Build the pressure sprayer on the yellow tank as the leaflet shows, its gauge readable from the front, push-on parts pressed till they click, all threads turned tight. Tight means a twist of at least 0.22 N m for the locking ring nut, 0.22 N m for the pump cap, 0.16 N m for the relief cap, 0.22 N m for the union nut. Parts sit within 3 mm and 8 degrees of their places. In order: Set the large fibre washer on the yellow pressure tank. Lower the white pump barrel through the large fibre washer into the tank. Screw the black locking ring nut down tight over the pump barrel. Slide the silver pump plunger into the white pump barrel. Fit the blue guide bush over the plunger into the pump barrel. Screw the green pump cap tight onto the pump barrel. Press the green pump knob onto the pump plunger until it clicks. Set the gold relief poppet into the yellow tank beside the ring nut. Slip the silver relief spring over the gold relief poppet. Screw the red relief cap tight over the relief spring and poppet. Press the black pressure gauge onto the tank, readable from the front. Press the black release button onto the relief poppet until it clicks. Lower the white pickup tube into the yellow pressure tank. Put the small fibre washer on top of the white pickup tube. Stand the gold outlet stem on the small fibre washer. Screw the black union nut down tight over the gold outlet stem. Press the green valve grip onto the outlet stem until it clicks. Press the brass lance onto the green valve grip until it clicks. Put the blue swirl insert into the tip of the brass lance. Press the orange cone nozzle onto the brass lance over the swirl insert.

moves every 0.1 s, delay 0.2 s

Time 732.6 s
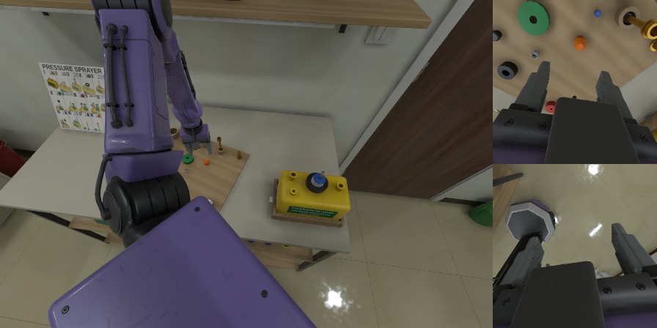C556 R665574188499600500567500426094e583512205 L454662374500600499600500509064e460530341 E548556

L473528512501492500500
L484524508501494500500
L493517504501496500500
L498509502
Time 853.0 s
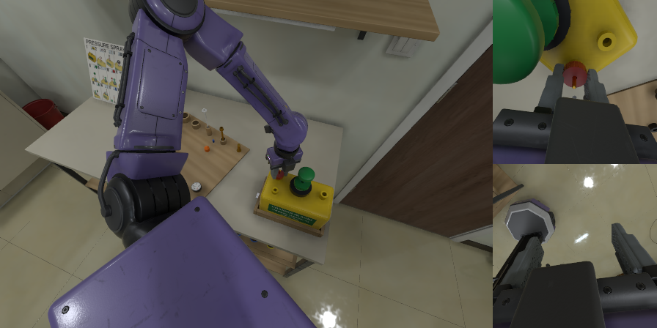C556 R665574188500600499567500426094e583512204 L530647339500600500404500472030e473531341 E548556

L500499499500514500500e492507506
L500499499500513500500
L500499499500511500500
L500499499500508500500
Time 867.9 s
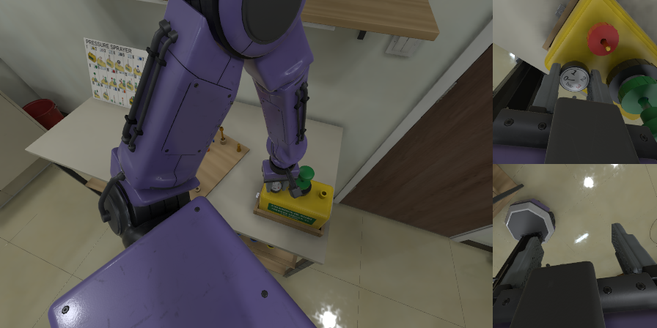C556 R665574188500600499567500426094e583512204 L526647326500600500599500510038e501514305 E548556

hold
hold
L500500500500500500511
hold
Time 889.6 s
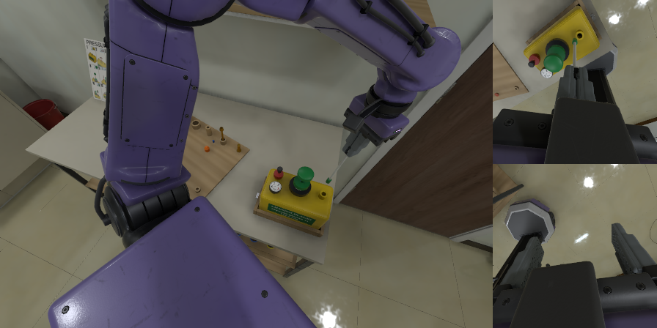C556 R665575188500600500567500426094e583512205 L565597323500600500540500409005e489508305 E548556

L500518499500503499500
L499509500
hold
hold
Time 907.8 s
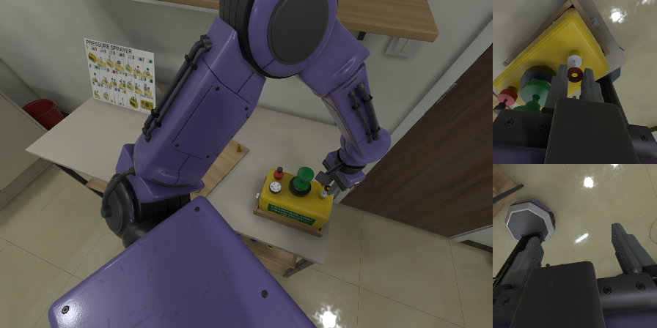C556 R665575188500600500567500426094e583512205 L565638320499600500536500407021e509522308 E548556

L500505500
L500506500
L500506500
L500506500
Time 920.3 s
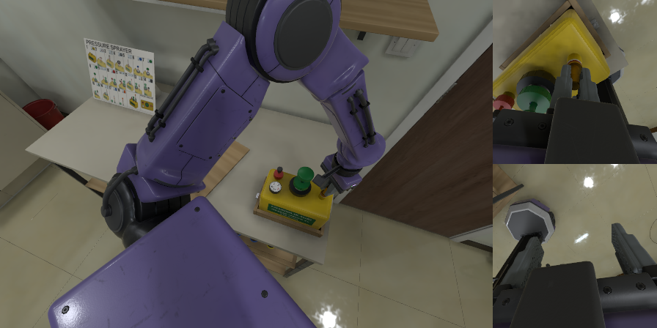C556 R665574188500600500567500426094e583512205 L565642320500600500535500406013e510523309 E548556

L499501500500500500536
hold
L500501500
hold
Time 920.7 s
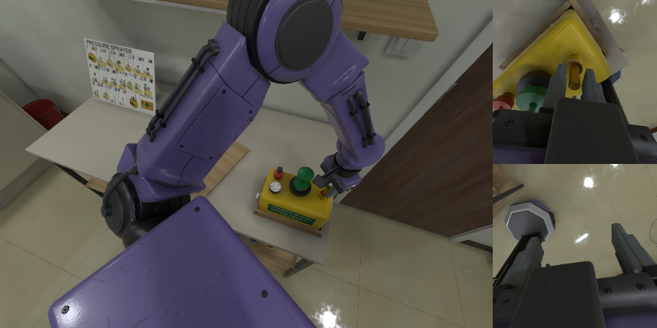C556 R665574188500600500567500426094e583512205 L565642320500600500535500406039e511523309 E548556

L500494499
L500480500
L497466501500499500500
L492455504500495500500
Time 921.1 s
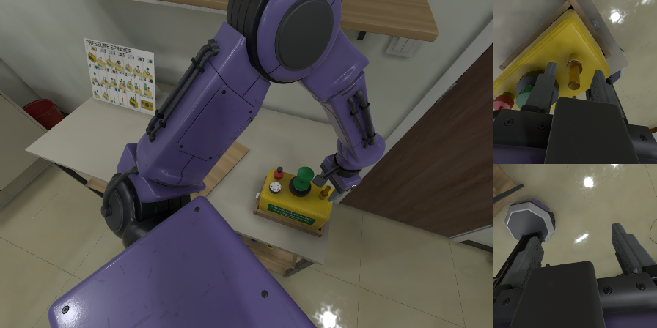C556 R665574188500600499567500426094e583512205 L564641320500600500535500406049e511523308 E548556

L481453508500492500500
L468459516500489500500
L455469522499488500500
L447482526499487500500
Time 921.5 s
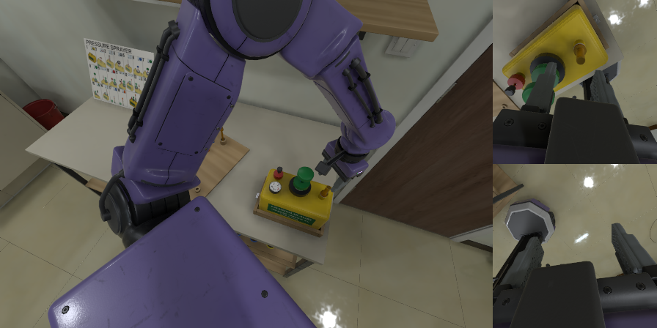C556 R665575188499600500567500426094e583512205 L561626322501600500541500409049e502516306 E548556

L443491527499486501500
L441499528500485501500
L441504528500484501500
L442509527500484501500
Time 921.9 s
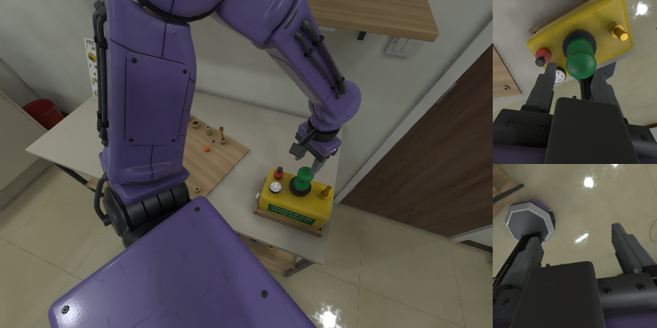C556 R665574188500600500567500426094e583512205 L543619331501600499555499417049e487508306 E548556

L442512526500483501500
L442515526500481501500
L442518526501480501500
L442520525501479501500
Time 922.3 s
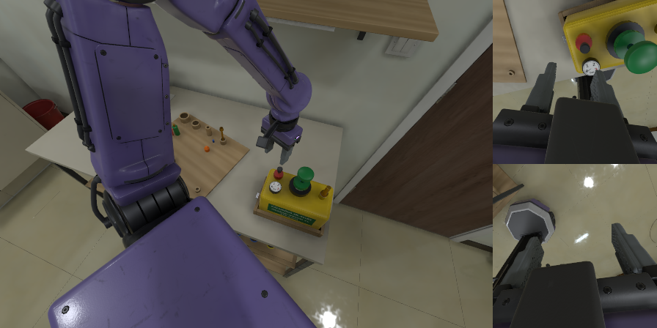C556 R665574188499600500567500426094e583512205 L522622341501600499571499429049e476506308 E548556

L443522524501479501500
L443523524500478501500
L443525523500478501500
L443526523500478501500
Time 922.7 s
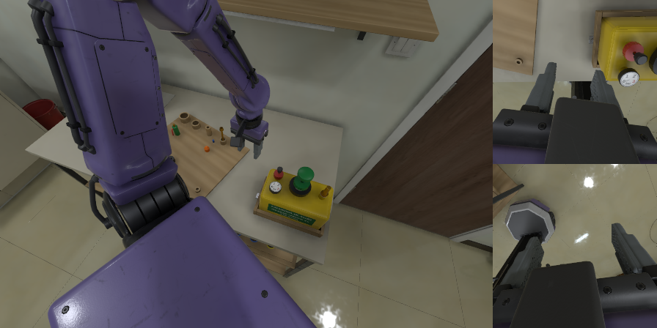C556 R665574188500600500567500426094e583512205 L502629349501600499586499450049e470506310 E548556

L444527523501478501500
L443527522501478501500
L443527521501478501500
L442526521501479501500e476519526
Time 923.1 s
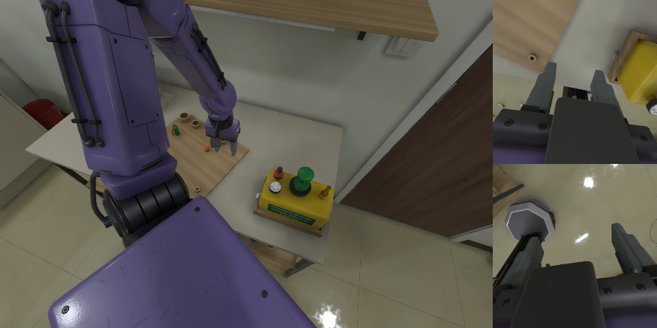C556 R665574188500600500567500426094e583512205 L483638357501600499597499475049e466510318 E548556

L442526521501480501500
L441525521501481501500
L441525520500482501500
L441524520500483501500
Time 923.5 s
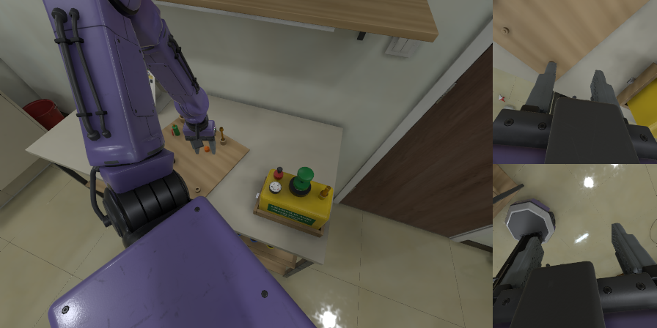C556 R665575188500600500567500426094e583512205 L463648364501600499600499500049e457516327 E548556

L441525519500484501500
L441526519501485502500
L443528518501486502500e476531516
L445531517501487501500e479535517
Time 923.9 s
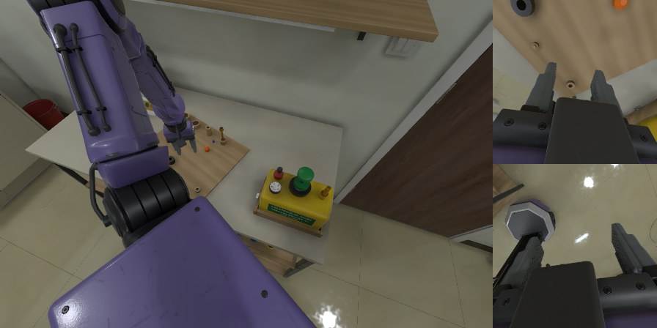C556 R665575188499600500567500426094e583512205 L443657371502600499598499520049e446525334 E548556

L451533516500488501500e483536517
L460533513500490501500e485536515
L471531509501492501500
L483527505501494501500
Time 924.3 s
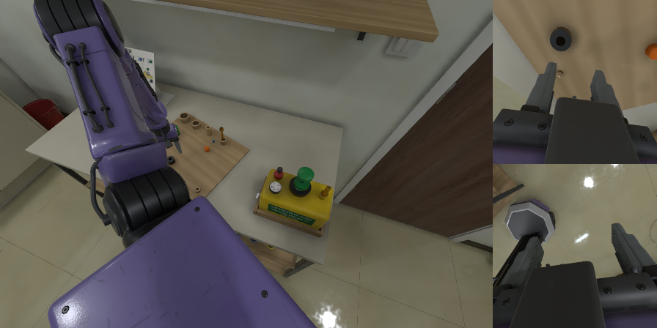C556 R665575188500600500567500426094e583512205 L425668377501600499593499536049e438537339 E548556

L491520502501495501500
L496511501
hold
hold
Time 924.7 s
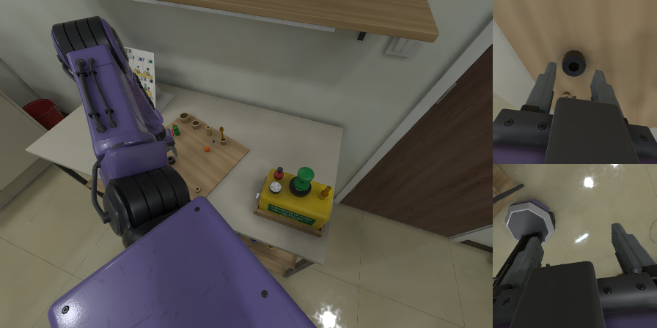C556 R665575188500600500567500426094e583512205 L419677379501600499590500543049e434547343 E548556

hold
L500506500
L500512501
L500515501
L500513501
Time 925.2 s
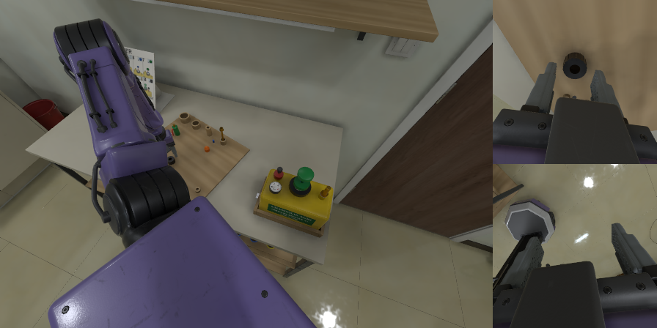C556 R665575188500600500567500426094e583512205 L418678379500600500590500543049e434548343 E548556

L500509500
hold
hold
hold
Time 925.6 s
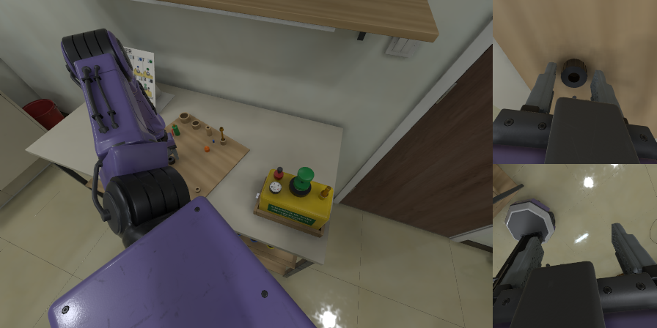C556 R665575188500600499567500426094e583512204 L418683379500600500590500543049e433553344 E548556

hold
L500500500500500500479
hold
hold
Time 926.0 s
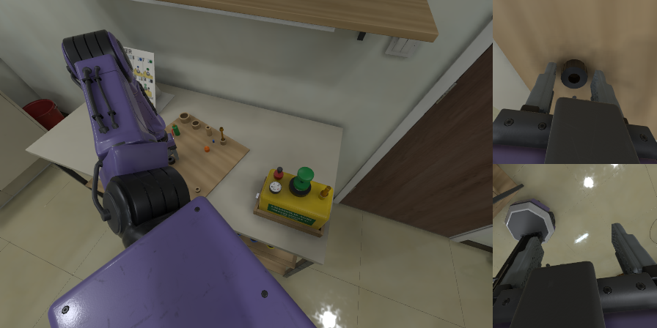C556 R665575188500600500567500426094e583512205 L418683379500600500590500543044e433553345 E548556

hold
L500498500
L502489499
L507478497500499500500
L519467493500497500500
L532461488500495500500
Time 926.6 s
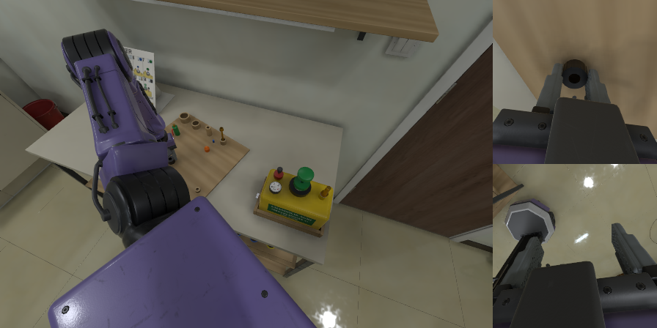C556 R665575188500600499567500426094e583512205 L419682379500600500590500543033e433552344 E548556

L544461485500494500500
L550463482499494500500
L554467481499493500500
L555469480499493500500
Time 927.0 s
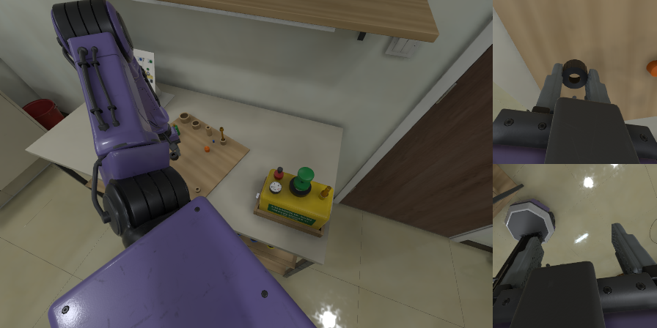C556 R665575188500600499567500426094e583512205 L428669376500600501588500547033e441539342 E548556

L556471480499493499500
L556472480499492499500
L557473480499491499500
L557473480500491500500
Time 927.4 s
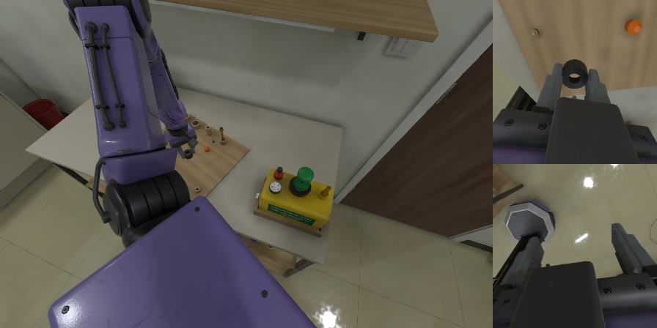C556 R665575188500600499567500426094e583512205 L447658369499600500584500555033e456526337 E548556

L557473480500490500500
L557473481500490499500
L557472481499490499500
L557471481499490499500
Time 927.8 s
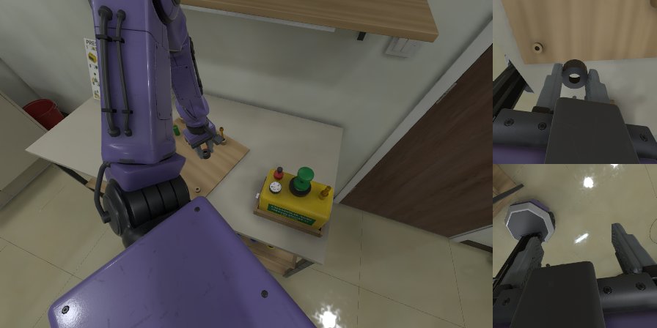C556 R665575188500600499567500426094e583512205 L467648362499600500577500564033e472517327 E548556

L557470481499489499500
L557470481500489499500
L557471481500489499500
L556471480500489500500
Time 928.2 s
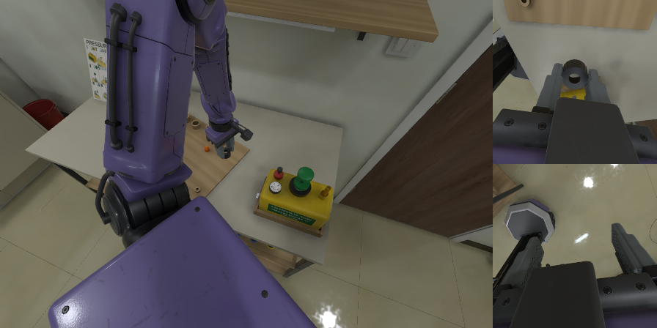C556 R665575188500600499567500426094e583512205 L487638355500600500568500573033e486511313 E548556

L557473479499489500500
L557474477499490499500e510498463
L558478475499491499500e500497474
L559480474500491499500e494495484
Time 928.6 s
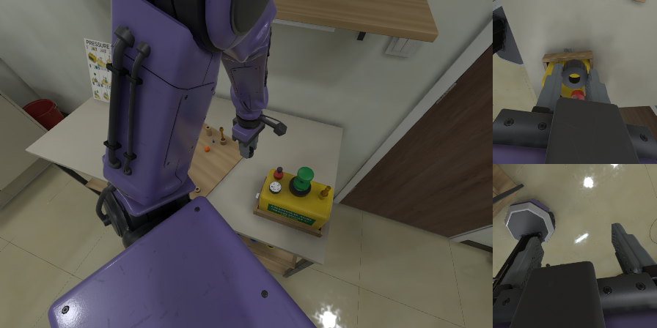C556 R665575188500600499567500426094e583512205 L507628348499600501558500582033e495509295 E548556

L559482473500491499500e494497492
L559484473499492499500e496498498
L559487472499493499500e499500504
L560489471499493499500e503502509
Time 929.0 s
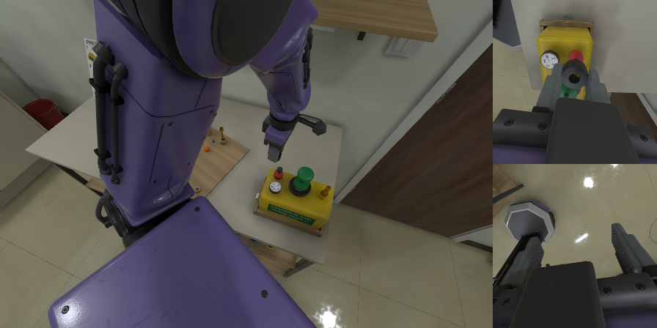C556 R665575188500600499567500426094e583512205 L527620339499600501548500588033e496507287 E548556

L560493470500493499500e508505513
L558498471500494499500e513508515
L550505474500495499500e517511514
L541511479500496499500e520513509
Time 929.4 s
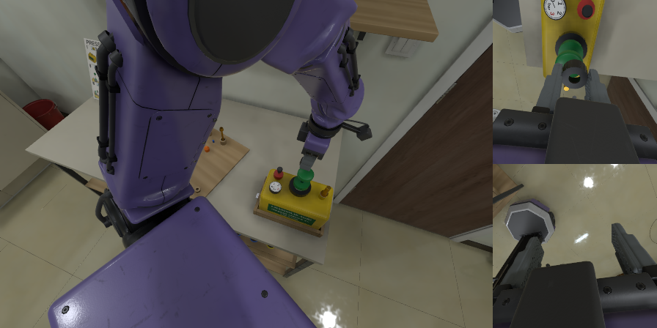C556 R665575188500600499567500426094e583512205 L547617329499600500540500592033e497508288 E548556

L527516486500496499500e519513504
L516517492e516511502
L507513497e510506501
hold
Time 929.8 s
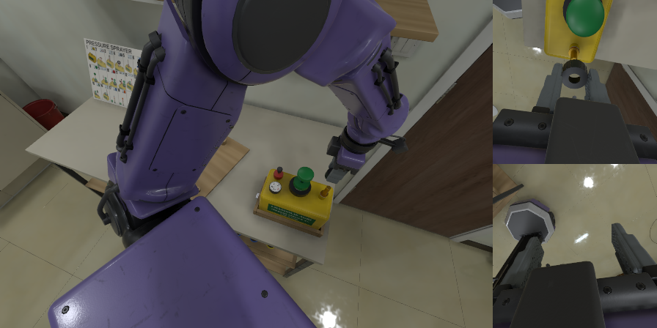C556 R665575188500600499567500426094e583512205 L563620321499600500534500594033e503512292 E548556

hold
hold
hold
L500508500
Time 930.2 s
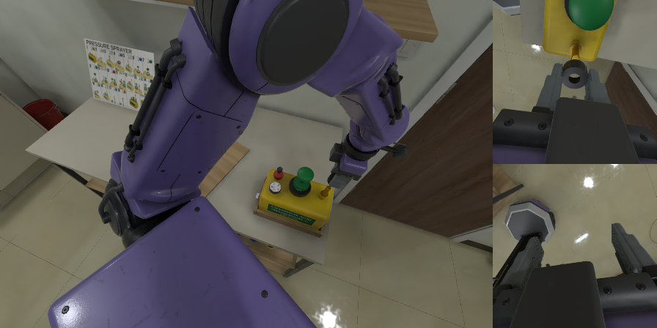C556 R665575188500600500567500426094e583512205 L564623320500600500533500594033e506514292 E548556

L500517501
L500526501
L501529501e513513511
L500527500e511512513
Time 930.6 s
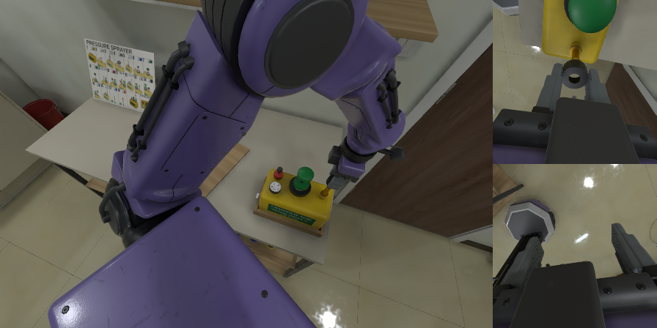C556 R665575188500600500567500426094e583512205 L564627320500600500533500594033e507515293 E548556

L500522500e507510513
L500513500
hold
hold
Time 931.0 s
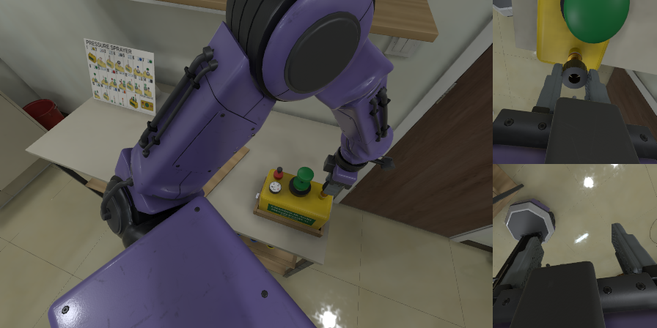C556 R665575188500600499567500426094e583512205 L565636320500600500533500594033e511519296 E548556

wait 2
L499500500
L499502500
L499504500
L500505500
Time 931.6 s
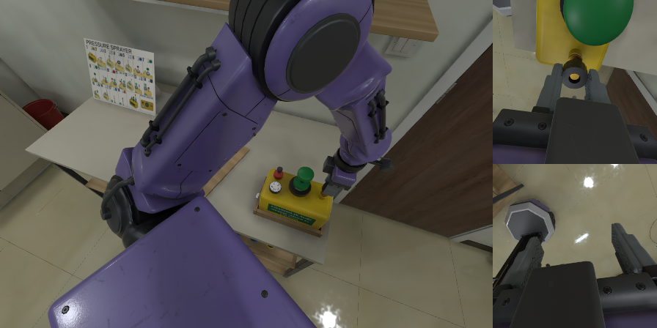C556 R665574188500600500567500426094e583512205 L565637320500600500533500594033e512520297 E548556

L500506501
L500506501
L500507500
L500506500
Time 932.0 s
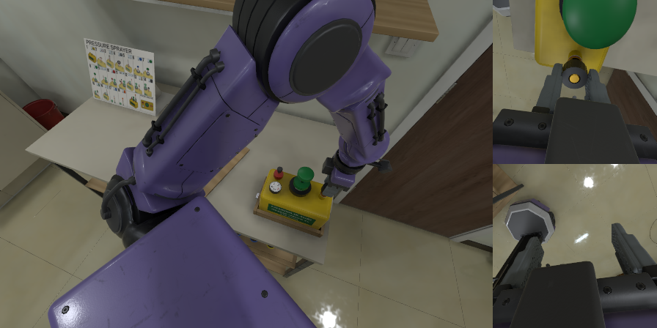C556 R665574188500600500567500426094e583512205 L565638320500600500533500594033e513521298 E548556

L500506500
L500506500
L500506500
L500506500
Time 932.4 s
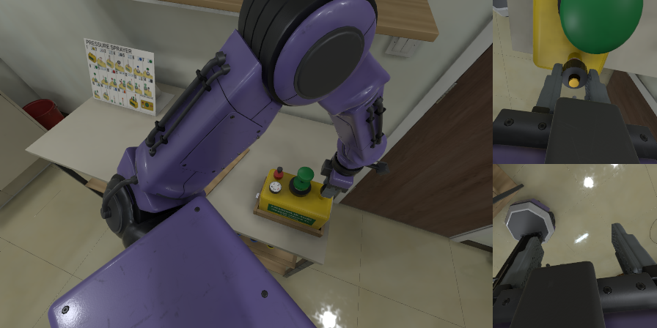C556 R665574188500600500567500426094e583512205 L565641320500600500533500594033e514522298 E548556

L500506500
L500506500
L500506500
L500506500
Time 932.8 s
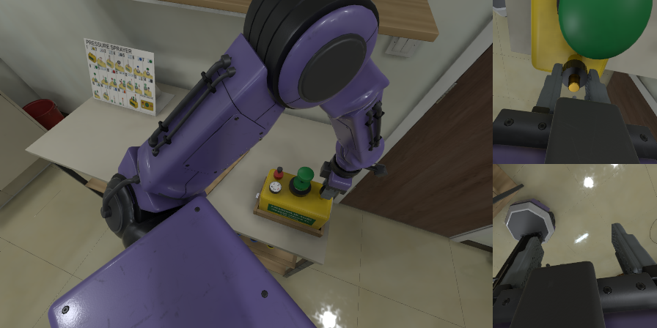C556 R665574188500600500567500426094e583512205 L565643320500600500533500594033e515523298 E548556

L500506500
L500505500
hold
L500501500
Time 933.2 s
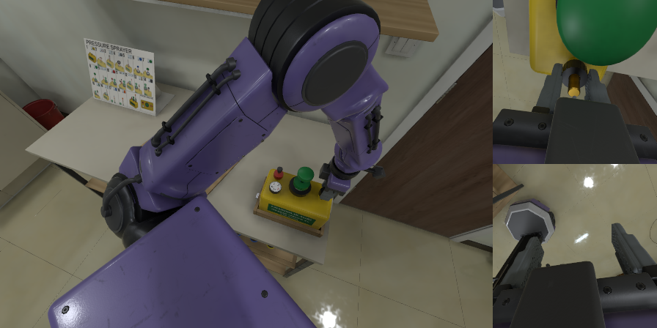C556 R665574188500600500567500426094e583512205 L565645320500600500533500594033e516525299 E548556

hold
hold
L500501500500512500500
L500501500500525500500
L500501500500543500500
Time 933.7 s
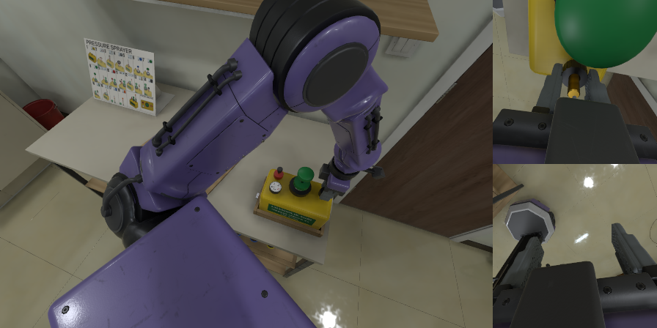C556 R665574188500600500567500426094e583512205 L565645320500600500534500594033e516525299 E548556

L500501500500557500500
L500501500500565500500e489503530
L500501500500568500500
L500501500499568500500
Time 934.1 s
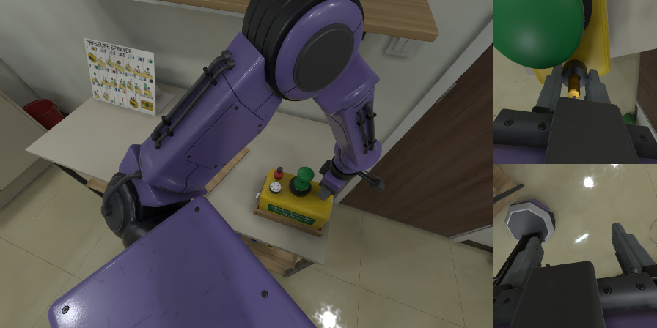C556 R665574188500600500567500426094e583512205 L565645320500600500577500563033e515525304 E548556

L500501500499568500500
L500501500499568500500e486510533
L500501500500569500500
L500501500500569500500
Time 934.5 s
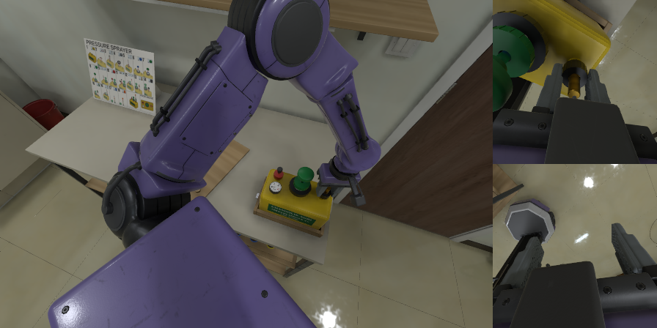C556 R665575188500600500567500426094e583512205 L565646320500600500599500485033e510527314 E548556

L500501499500568501500e486517532
L500501499500568501500
L500501499500568501500
L500501500499568500500
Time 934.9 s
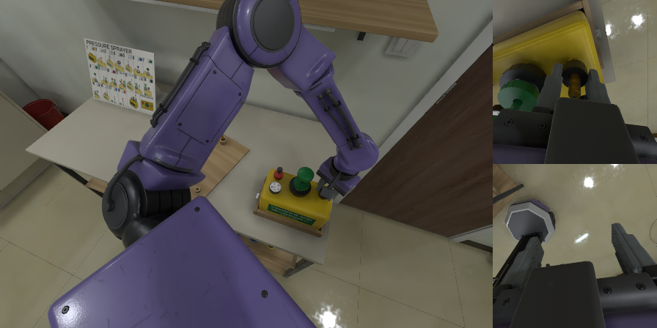C556 R665575188500600500567500426094e583512205 L565646320500600501555500416033e506531325 E548556

L500501499500568500500e487523525
L500501499500568500500
L500501499500568500500
L500501499500568500500e489524519
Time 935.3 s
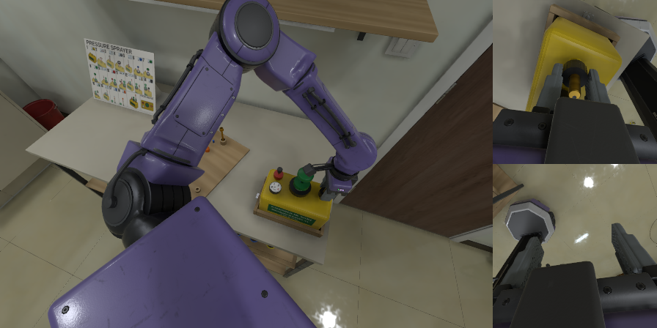C556 R665575188500600500567500426094e583512205 L565646320500600500474501403033e501538334 E548556

L500501499500568500500
L500501499500568500500
L501501499500568500500e492522513
L501501499500568500500
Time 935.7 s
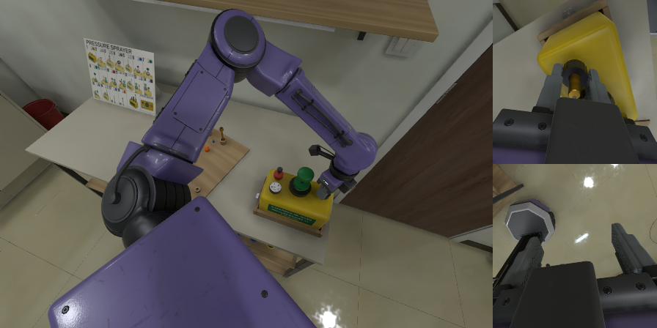C556 R665575188500600500567500426094e583512205 L565646320500600500411500454033e497546341 E548556

L501501499500566500500e492522511
L501500499500556500500
L501500499500543501500
L500500499500526501500
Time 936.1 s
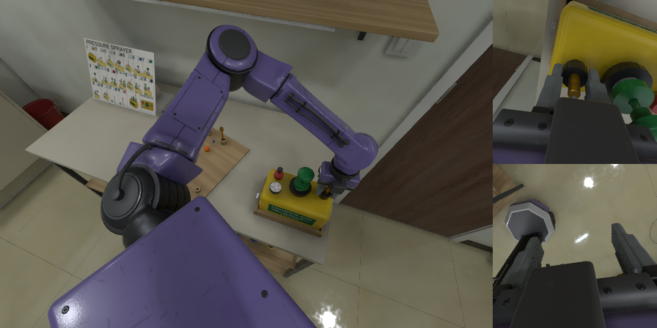C556 R665574188500600500567500426094e583512205 L565646320501600500406500534033e494553345 E548556

hold
hold
hold
L501500499500489500510
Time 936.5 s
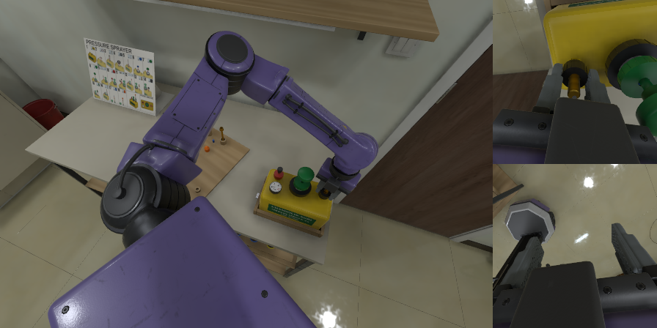C556 R665574188500600500567500426094e583512205 L565646320500600500421500561033e493556347 E548556

L501500499500477500509e502496498
L500500500500460500500
L500500500500448500500
L500500501500440500500e506483492
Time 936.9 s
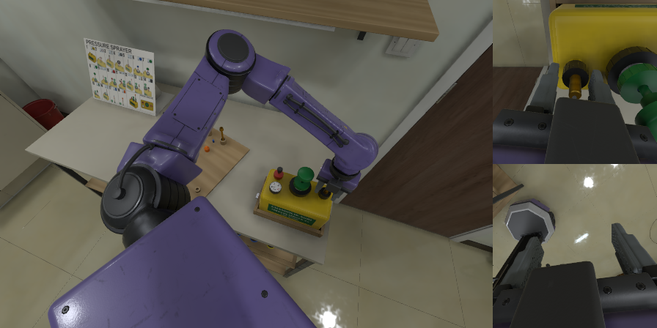C556 R665574188500600500567500426094e583512205 L565646320501600500412500547042e493555347 E548556

L500500500500438500500
L500500500499437500500
L500500500499438500500e508482488
L500499500500437500500
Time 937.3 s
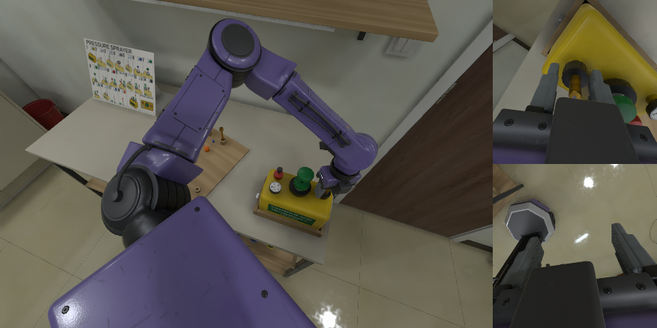C556 R665575188500600499567500426094e583512205 L565646320500600500403500477042e495550344 E548556

L499499500500438500500e508482486
L499499500500437500500
L499500500500438500500
L500500500500437500500e511482481
